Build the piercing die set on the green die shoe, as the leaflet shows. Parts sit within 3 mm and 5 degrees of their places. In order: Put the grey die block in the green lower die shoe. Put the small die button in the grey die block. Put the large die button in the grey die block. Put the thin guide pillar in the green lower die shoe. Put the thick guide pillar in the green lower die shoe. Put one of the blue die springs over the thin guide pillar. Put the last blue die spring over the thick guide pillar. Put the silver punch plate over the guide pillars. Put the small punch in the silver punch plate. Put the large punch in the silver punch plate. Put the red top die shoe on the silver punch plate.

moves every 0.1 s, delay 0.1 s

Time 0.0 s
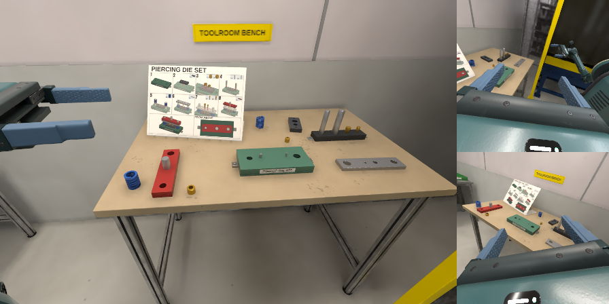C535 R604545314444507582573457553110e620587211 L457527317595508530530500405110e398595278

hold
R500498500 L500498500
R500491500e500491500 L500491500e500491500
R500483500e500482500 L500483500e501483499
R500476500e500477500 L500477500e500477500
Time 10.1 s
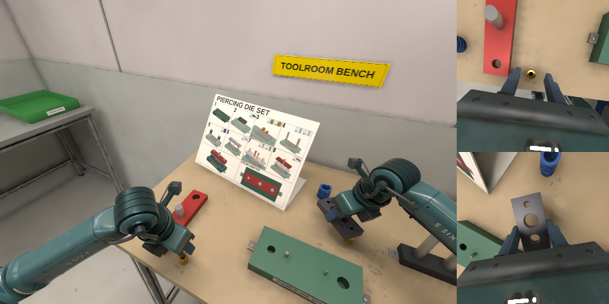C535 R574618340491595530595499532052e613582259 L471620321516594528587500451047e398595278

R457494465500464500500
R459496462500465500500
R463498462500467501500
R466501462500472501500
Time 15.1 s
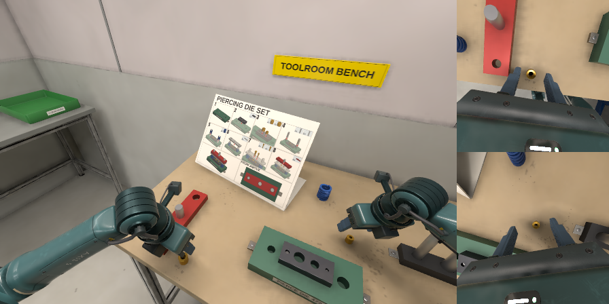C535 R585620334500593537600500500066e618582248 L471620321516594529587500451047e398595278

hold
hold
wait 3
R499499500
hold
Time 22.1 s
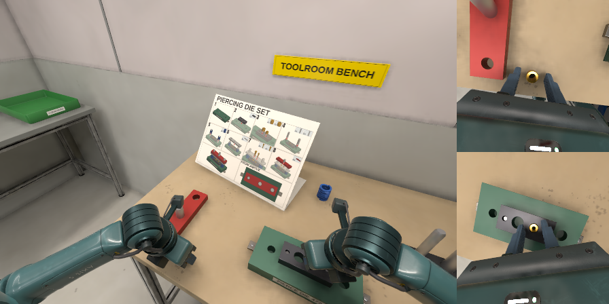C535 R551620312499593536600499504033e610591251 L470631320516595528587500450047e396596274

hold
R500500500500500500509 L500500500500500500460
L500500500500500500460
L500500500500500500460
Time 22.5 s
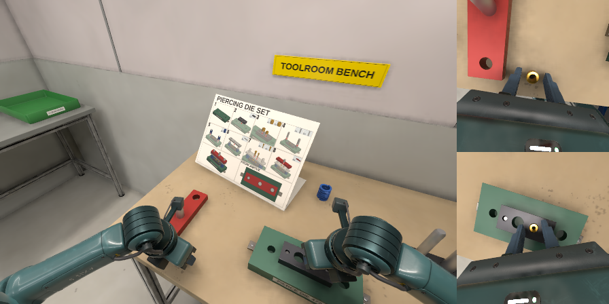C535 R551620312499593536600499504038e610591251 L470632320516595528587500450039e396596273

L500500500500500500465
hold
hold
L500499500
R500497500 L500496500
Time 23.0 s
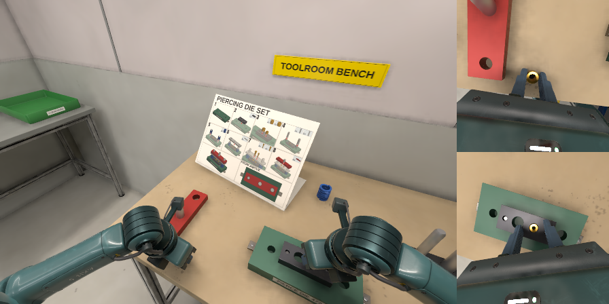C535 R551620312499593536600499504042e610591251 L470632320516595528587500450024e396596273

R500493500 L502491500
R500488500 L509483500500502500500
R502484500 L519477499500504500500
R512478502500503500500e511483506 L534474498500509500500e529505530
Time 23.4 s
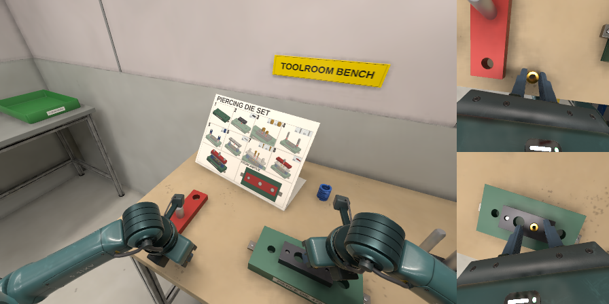C535 R551617312499593536600499504042e610591252 L472628320517595527586500450024e398597276

R524473504500507500500e517478502 L546476497500514500500e534496543
R537474505500512500500 L553479497501517500500e535486549
R544479505500515501500 L554482496500518500500e538484546
R549483506500517500500 L555485495500518500500e541483540
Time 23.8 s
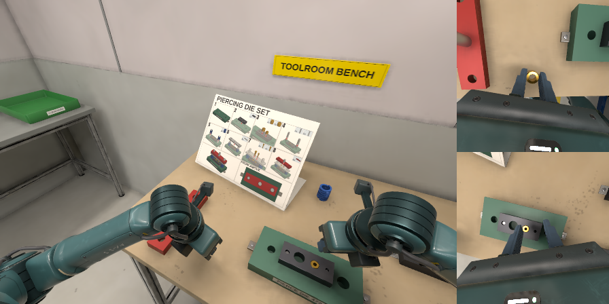C535 R560607314503593537600500494042e615583253 L489618320521595525576500435024e411595292

R550485506500517500500 L555488495500517500500e545487531
R550487506500518500500 L555490496500517500500
R550488506500518500500 L555492495500517499500
R551489507500517500500 L555494495500517499500
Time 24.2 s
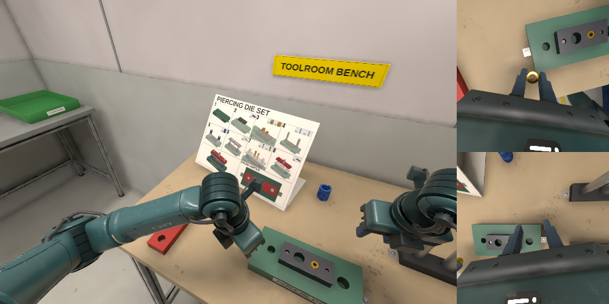C535 R581600316511593535595500469042e622577246 L512613318525595518558501418024e430590306

R551489506500517500500 L555497495500517499500
R551490506500518499500 L551502496500515499500
R550491506500517499500 L544508496500512499500
R546492506500514500500 L528511497500507499500
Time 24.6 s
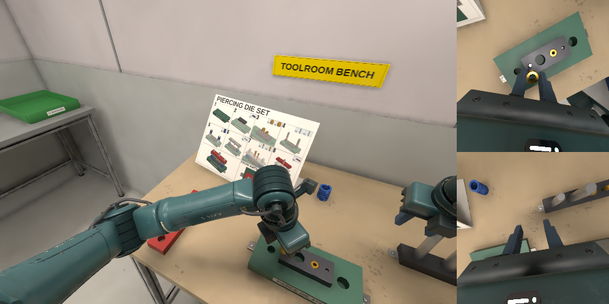C535 R603596319519593530584500446042e626571241 L535612317529595512536501407024e450586310

R540493504500511500500 L513511499
R528495503500507499500 L504507500
R517497502 L501503500
R508499501 L501501500
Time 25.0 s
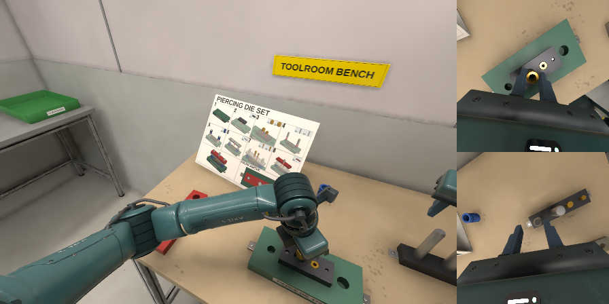C535 R619593321524593526574500432042e628568239 L543616316530595510531500405024e456586309

hold
hold
hold
L499501501
L498503502
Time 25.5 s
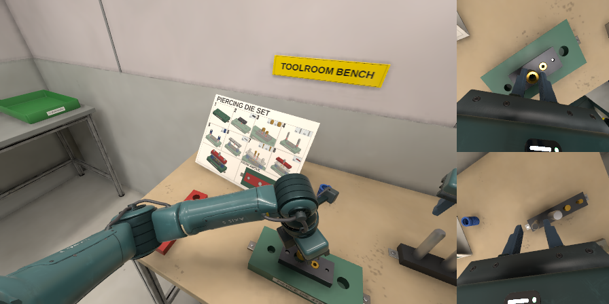C535 R621593321525593527574500432042e628568239 L543617316530595510531500405024e456587309

L497504502
L498505501
L499505501
L500505501
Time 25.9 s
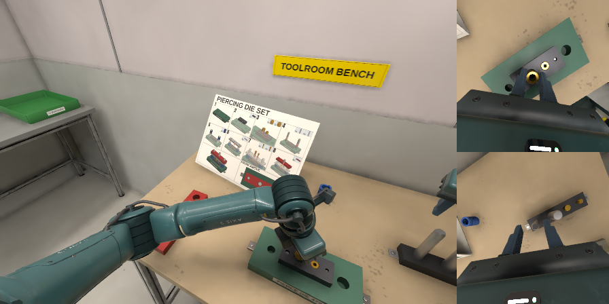C535 R621593321525593527574500432042e628568239 L543618317531595510531500405024e455587309

L500504500
L500504500e500505497
L500505500
L500505500
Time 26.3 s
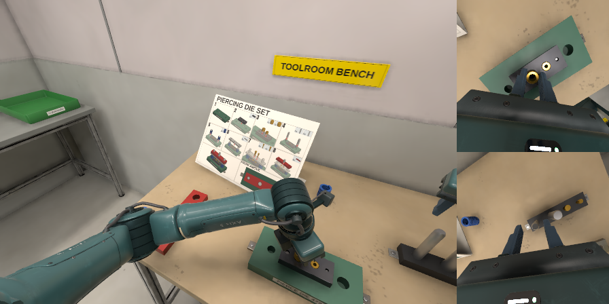C535 R621593321525593527574500432042e628568239 L543620317530595510531500405024e455588308

L500504500
L499504500
L500503500
hold
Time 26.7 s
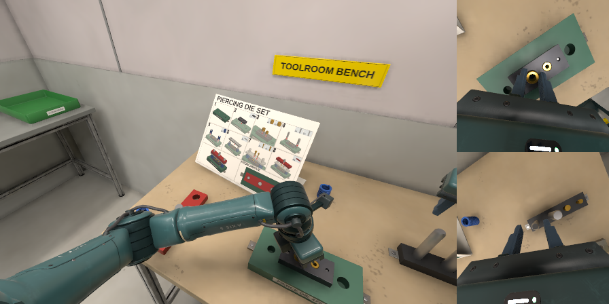C535 R621592321525593527574500432042e628568239 L542622317530595510531500405024e454589308

hold
R500505500 L500499500500500500515
R499511499
R499519498501500500500 L500498500
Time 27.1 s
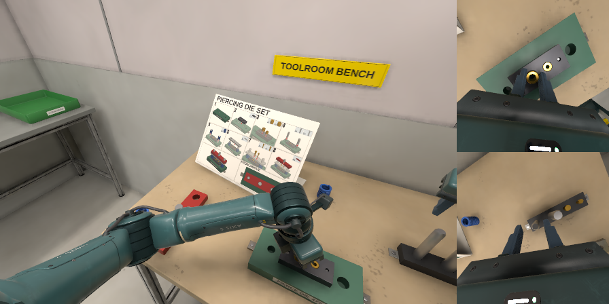C535 R621593321525593527574500432042e628568239 L543622317530595510531500405028e454589308

R500524498 L500498500
R500527499 L500497500
R499526500 L500497500
R499520500
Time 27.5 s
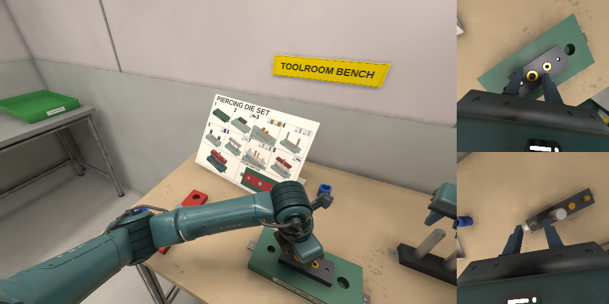C535 R621603320525593527574500432042e628570235 L542621317530595510531500405039e455589308

R500514499
R500507500
hold
hold
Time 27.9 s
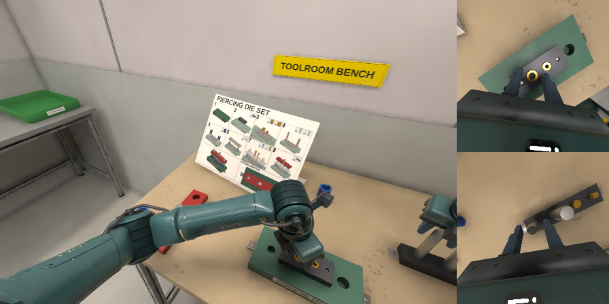C535 R621609320525593527574500432042e628572234 L543621317530595510531500405039e455589308

R500500500
R500500500500500500460 L500500500500500500512
R500500500500500500460
R500500500500500500461
hold
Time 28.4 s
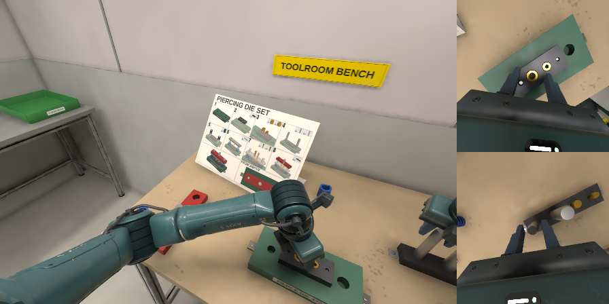C535 R621609320525593527574500432030e628572234 L543621317530595510531500405051e455589308

hold
hold
R500499500
R500493500 L500497500
R500485500 L499493500
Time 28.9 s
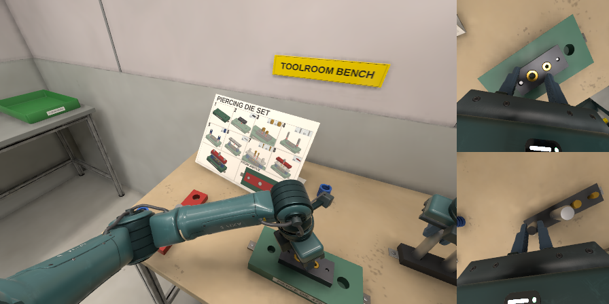C535 R621609320525593527574500432019e628572234 L543621317530595510531500405051e455589308

R500473500 L499487500
R497465501 L497484501
R484464506500497500500 L485481504500498500500
R469468513500494500500 L470481509501494500500
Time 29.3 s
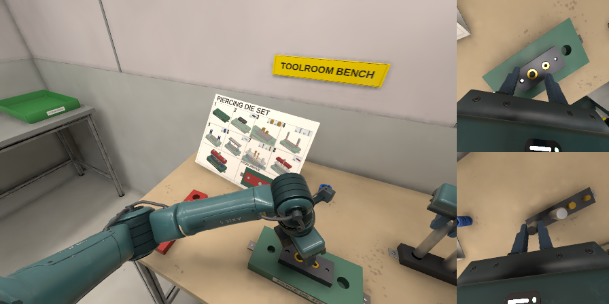C535 R621599320525593527574500432019e628569236 L542616317531595510531500405051e455587309

R458476516500491500500e491499532 L458485514500489500500
R452483517500489500500e493491530 L451491517500484500500
R450488515500487500500e493486529 L449496518500481501500
R448490513501486500500e492487527 L448498518500480501500
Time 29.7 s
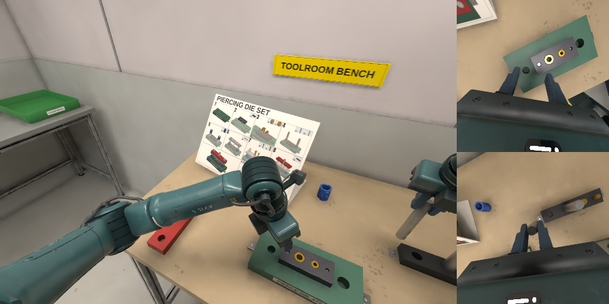C535 R605589326521593530581500442019e625568249 L526610322529595515545501411051e442586310

R447492510501486500500e491488526 L448500517500480500500
R446494507500487500500e489489527 L448500517500480500500
R446495504500487500500e487489527 L448501517500481500500
R446497502500487500500e485491526 L447501517500481500500
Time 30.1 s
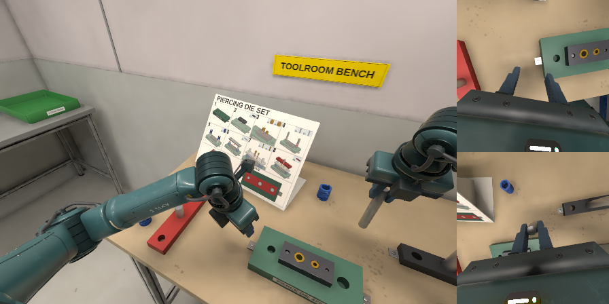C535 R582586331515593534591500459019e621562261 L504609329523594523569501427051e424586307

R446499499500487500500e483495525 L447502517500480500500
R446501497500487501500e483491524 L448502517500480501500
R447503494500486500500e482493523 L448503516500480501500
R448505492500486500500e478499523 L448503516500480500500
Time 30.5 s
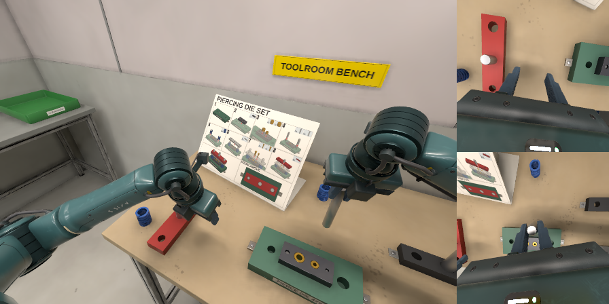C535 R559586331508593536597500477019e614559272 L482610336516594529587501450051e406584299

R448509489500486500500 L447503516500480500500
R450512488500487500500 L447503517500481500500
R458518488500490501500 L448504516500481500500
R468522489500493501500 L448504516500481501500
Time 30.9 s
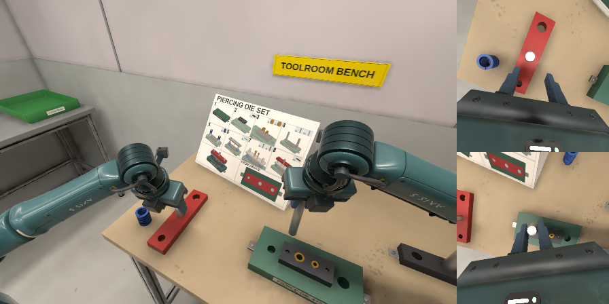C535 R537589327502593537600499497019e604560281 L459610343508594532597500477051e392579290

R481519493500496500500 L452504514500485501500
R492513497 L459503512500489500500
R498507499 L470502509
L482501506500498500500
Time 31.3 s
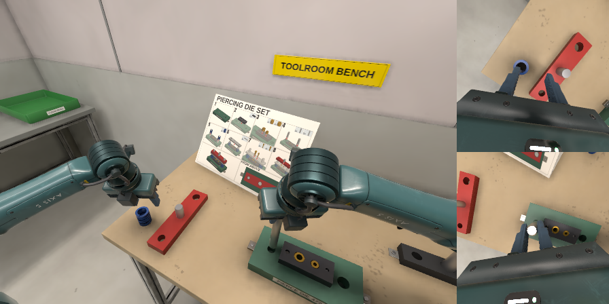C535 R528598324499593537600500504019e599565283 L439612349500594533600500499051e383572282

R501500500 L492501503
hold
hold
hold
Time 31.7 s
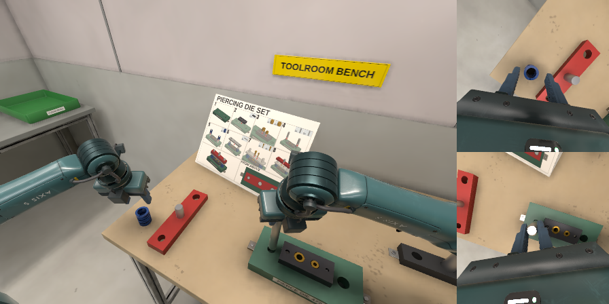C535 R528599324499593537600500504019e599565283 L434612350499594533600500501051e381570281

R500500500
R499502500
R499504501
R499505501
R500504500
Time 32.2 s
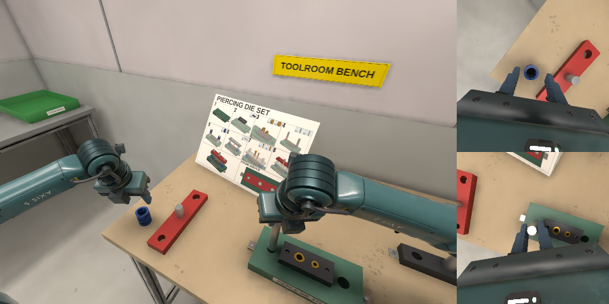C535 R528600324499593537600500504019e599566283 L434612350499594533600501501051e381570281

R500503499
R500502500
R500502500
R500503500
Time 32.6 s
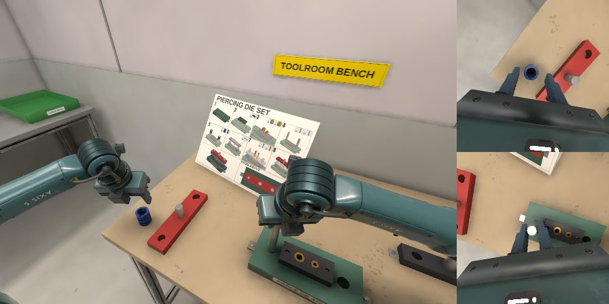C535 R528602324499593537600500504019e599567282 L434612350499594533600501501051e381570281

R500504500
R500504500
R500504500
R500505499
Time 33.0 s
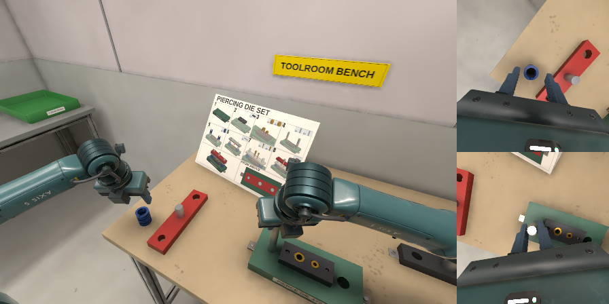C535 R528604324499593537600500504019e599567282 L434612350499594533600501501051e381570281

R500505499
R500505500
R500504500
R500504500
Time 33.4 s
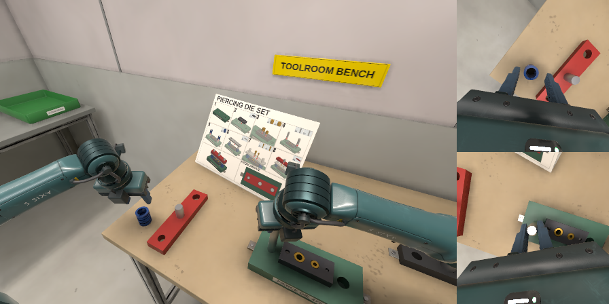C535 R528606324499593537600500504019e599569281 L434612350499594533600501501051e381570281

R500505500
R500504500
hold
hold
R500502500500500500528 L500500500
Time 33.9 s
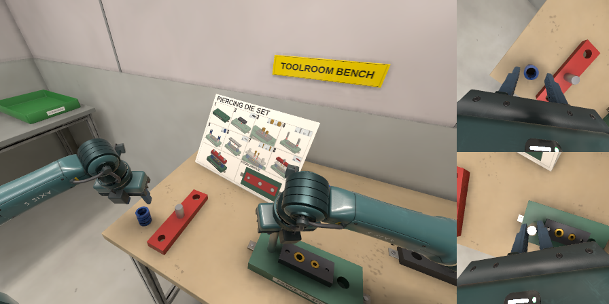C535 R528608324499593537600500504019e599570281 L434612350499594533600501501051e381570281

R500501500
R500500500
R500497500
R500492500
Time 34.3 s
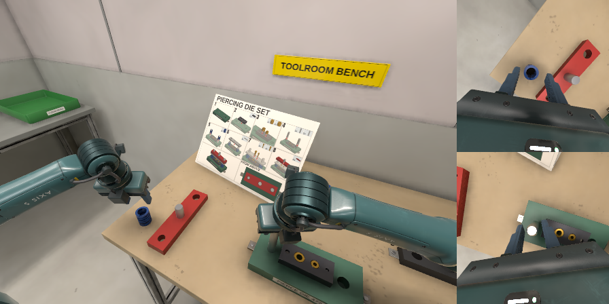C535 R528608324499593537600500504040e599570281 L434612350499594533600501501051e381570281

R500487500
R500478500
R503472499
R518472498500501500500
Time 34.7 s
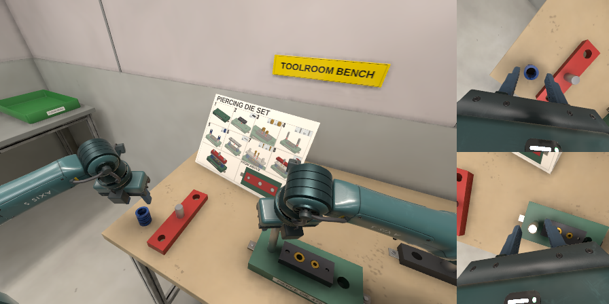C535 R528602324499593537600500504047e599567282 L434612350499594533600501501051e381570281

R536476497500503500500
R550483495499506500500
R555490494499508500500
R556495494499509500500
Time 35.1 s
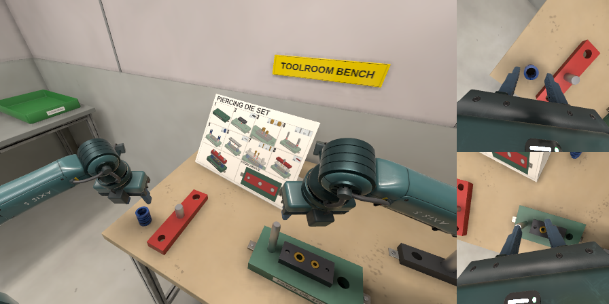C535 R541592323500593537600500500047e608562277 L434612350499594533600500501051e381570281

R556497495499509500500
R556499495499509500500
R556500495499509500500
R556500494499509500500
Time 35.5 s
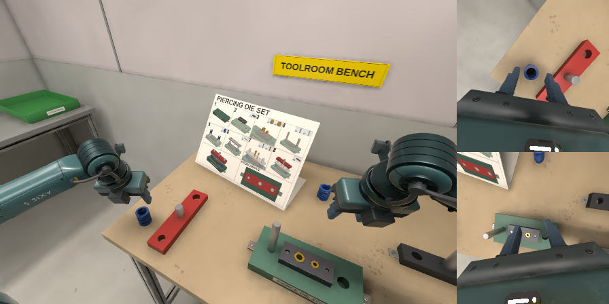C535 R565590321504593536599500487047e622559260 L434612350499594533600500501051e381570281

R556500494499509500500
R556501494499509500500
R556501495499509500500
R556502495499509500500
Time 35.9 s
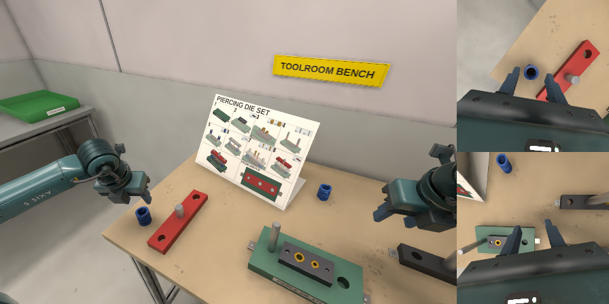C535 R589590318509594534596501474047e631556243 L434612350499594533600500501051e381570281

R556502495499509500500
R556502494499509500500
R555503494499508500500
R551503495499507500500
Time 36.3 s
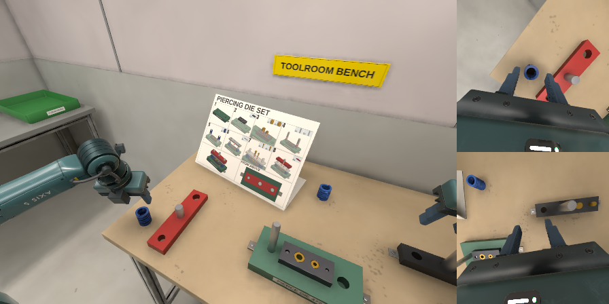C535 R613591316512594531592501461047e634552230 L434612350499594533600500501051e381570281

R546503496500506500500
R534502497
R521501498
R509500499
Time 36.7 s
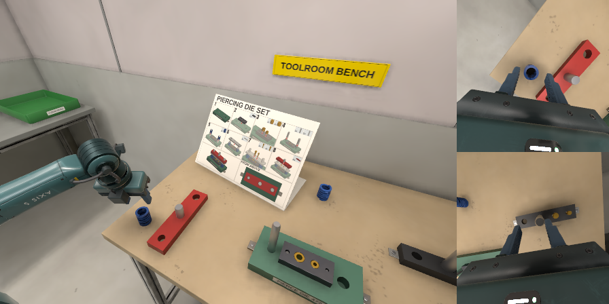C535 R632593314514595529589501454047e634550224 L434612350499594533600500501051e381570281

hold
R500500500
hold
R500501500
R500505500
R500511499499500500500
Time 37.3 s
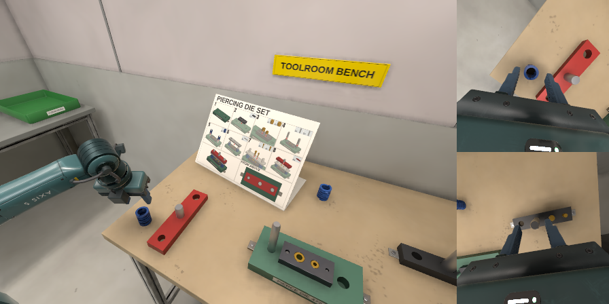C535 R634593314514595529589501454047e634549223 L434612350499594533600501501051e381570281

R500518499
R500524499499501499500e500500500
R500526500
R500524500500500500500
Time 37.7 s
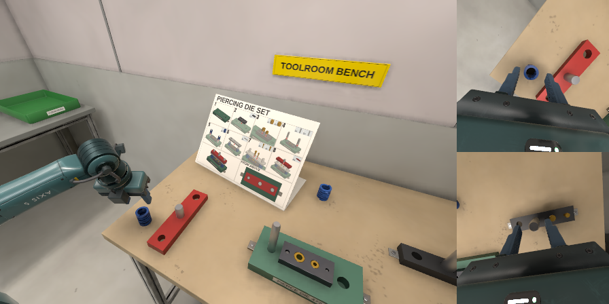C535 R634600313515595528589500453047e634550223 L434612350499594533600501501051e381570281

R499521500
R500514500
R500507500
hold
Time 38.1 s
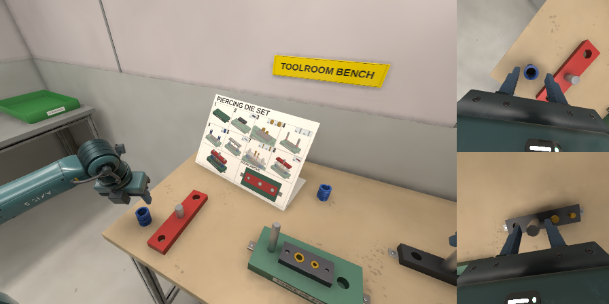C535 R634609313515595528589499453047e634552223 L434612350499594533600501501051e381570281

hold
hold
R500500500500500500460
R501500500500500500460
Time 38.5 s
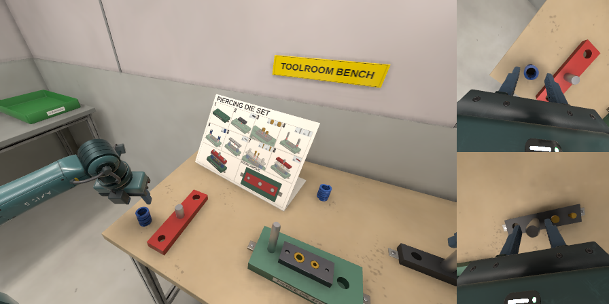C535 R634609313515595528589499453046e634552223 L434612350499594533600501501051e381570281

R501500500500500500460
hold
hold
hold
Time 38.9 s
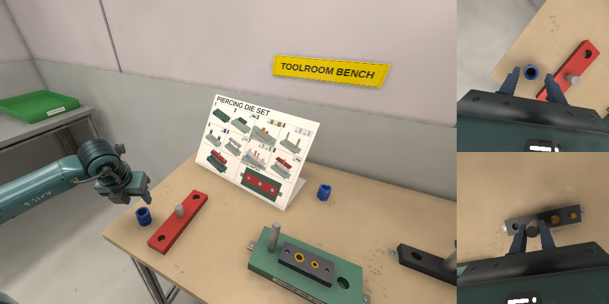C535 R634609313515595528589500454025e634552223 L434612350499594533600501501051e381570281

R500496499
R500490500
R500478500
R500467500
R490462499
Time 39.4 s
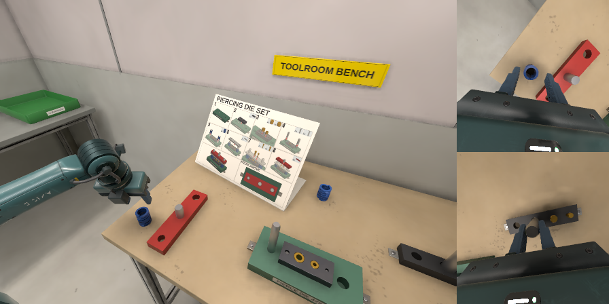C535 R634604313515595528589500454025e634551223 L434612350499594533600501501051e381570281

R472466497
R456475495
R448485493
R445493492
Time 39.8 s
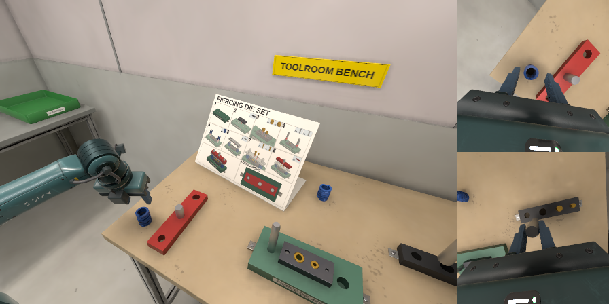C535 R622592311515595528589499453025e634549224 L434612350499594533600501501051e381570281

R443498493
R443501493
R443503493e495508529
R444505493
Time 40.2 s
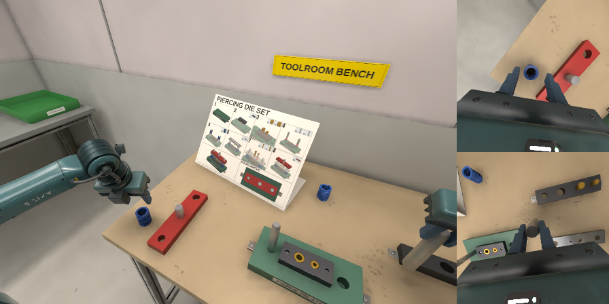C535 R598592308515595528588499453025e633552232 L434612350499594533600501501051e381570281

R444506493
R446508492
R451510493
R462511495
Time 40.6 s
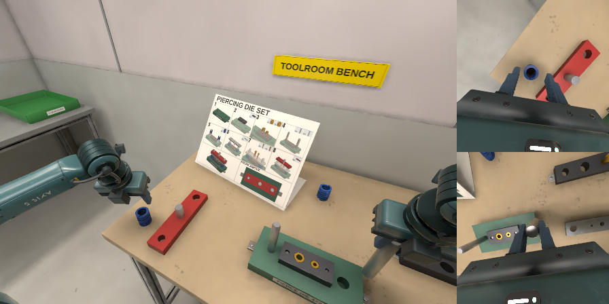C535 R575595305516595528588499453025e629558247 L434612350499594533600501501051e381570281

R477509497
R489506498
R496502499
R498500499
